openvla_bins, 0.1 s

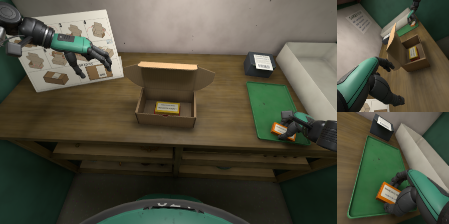R 448 69 584, -3 48 88, 56 -72 41, 45, tips 15 13 124, 24 73 125, 7 74 125, -10 40 58, -21 39 53. L -253 -143 517, 17 52 83, -95 31 0, 80, tips 15 1 125, 24 -94 126, 6 -94 126, -10 -40 66, -21 -39 59. Base. Head 3 50. Camera 540, 0 -58 -82

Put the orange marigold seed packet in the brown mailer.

128 124 121 128 128 128 80 128 128 128 128 128 128 128 128 128 128 128 128 128 128 128 128 128 128 128 128 128 212 128 128 128 128 128 128 128 128 128 128 128 128 128 128 128 128 128 128 128 128
